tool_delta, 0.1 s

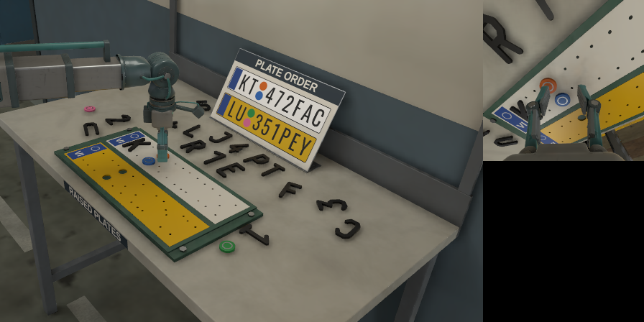R -159 670 1152, 0 100 0, 11 0 -99, 50. Camera 710, 4 51 86, 100 -7 0

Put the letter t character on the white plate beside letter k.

R573507498500500527533
